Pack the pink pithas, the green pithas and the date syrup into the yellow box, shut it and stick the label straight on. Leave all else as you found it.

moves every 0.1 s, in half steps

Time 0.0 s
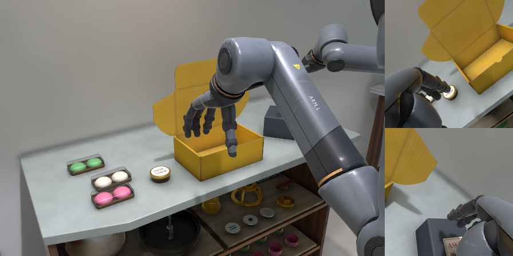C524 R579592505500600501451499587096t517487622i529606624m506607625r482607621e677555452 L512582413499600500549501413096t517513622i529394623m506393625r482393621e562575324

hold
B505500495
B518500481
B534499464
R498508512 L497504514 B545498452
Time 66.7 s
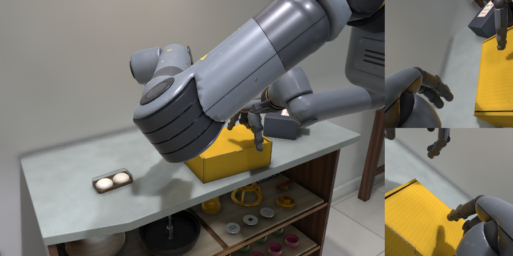C524 R536602461492599515453484586071t517487622i529605624m506544575r487540567e639565455 L486590468488597523454515412066t517495624i527412624m506412625r487460567e496543350

hold
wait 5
R519496517501492503500t500506502i500499501 L502500501497502501500
R543490536504482508500t499513502i499494501 L504502501497504501500
R562488553505476510500t500517501i499489501e602478548 L506502502497506503500
R573486563504470512500t500513500i499486500e618464551 L508502503495508502500
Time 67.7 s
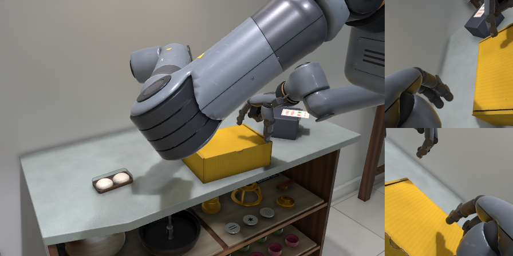C524 R545600469485598516442478578052t517501624i528596625m506544575r487540567e653563462 L486591469487597521451512414066t517495624i527412624m506412625r487460567e495543351

R577484566504468512500t500510500i499488500e629452544 L508504501495508502500
R577484566506468513500t500511500i499488500e626442533 L508504501495508502500
R575484566506468513500t500514500i499487500e622432521 L506504500494510504500
R577484566504468512500t500513500i499488500e613426509 L506504500494510504500
R577484566504468512500t500509500i499488500e602424499 L508504501493510502500
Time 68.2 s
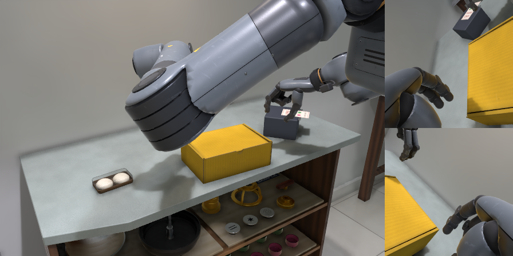C524 R566595487469594514424467556025t517519624i526576625m506544575r487540567e686547469 L488592469485597517443506418066t517495624i527412624m506412625r487460567e493541354

R578484569506468513500t500506500i500494500e590428491 L508504503493510502500
R578484569506468513500t500501500i500495500 L506506502494510504500
R576484568504466514500t500502500i500496500 L506506500494508504500
R574482568504466514500t500502499 L506504500494508504500
R575484566506466513500t501513497i499487497m500500498r500500498 L508504501494510504500
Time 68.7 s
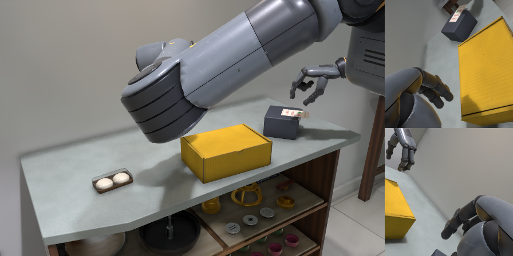C524 R587591506456589508415455528015t517524623i525568625m506544575r487540567e705531465 L490593469483598513436499423066t517495624i527412624m506412625r487460567e491540358

R575484566506468513500t500503499i500497499m500500501r500501500 L508504501495510502500
R574482568506468513500t499498501i500503501m500500501 L506504502495508502500
R572482567506468513500m500500501r500500501 L506504502495508502500
R569484564504468512500 L506504500495508502500
R558488554503472510500t500499500i500501500 L504504501495506502500
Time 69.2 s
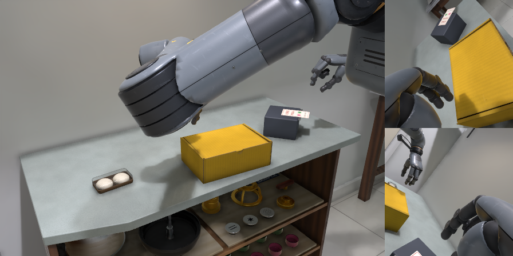C524 R606586523445584498416445499015t517524624i525568625m506544575r487540567e706527466 L492594469481598510430494429066t517495624i527412624m506412625r487460567e489539361

R544490538504480508500 L504502501495504502500
R523494519501490504500
L501500498500502500500
hold
hold
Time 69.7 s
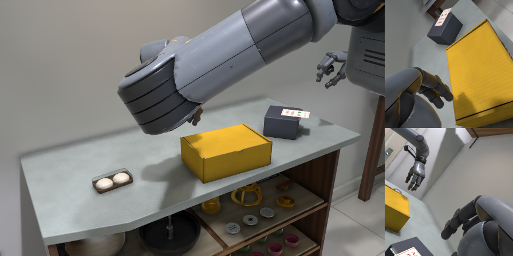C524 R611585527443582495418443493015t517524623i525568625m506544575r487540567e703527468 L492595469481598508429492430066t517495624i527412624m506412625r487460567e489539362

hold
hold
R499524489500496506500
R500548475499490515500
R498570463497486520500
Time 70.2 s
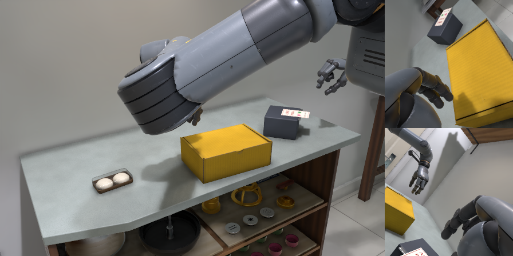C524 R610592523438578491423437490015t517524623i525569625m506544575r487540567e702531468 L492595469481598508429492430066t517495624i527412624m506412625r487460567e489539362

R495582460497486522500
R484578473496490518500
R472566490498494512500
R461550503501496504500
R456536512
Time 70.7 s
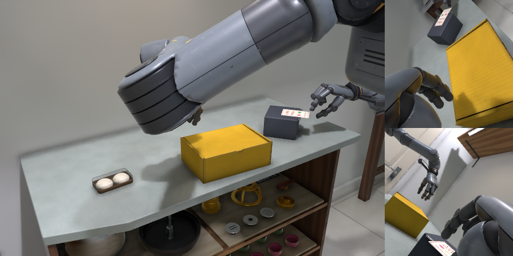C524 R603610519430570485432428486015t517524623i525569625m506544575r487540567e687547468 L492595469481598508429492430066t517495624i527412624m506412625r487460567e489539362

R459520515
R464508513t500503500i500497500
R480498508t500505500i499495500
Rt500505500i499495500
R502494501t500504500i499494500
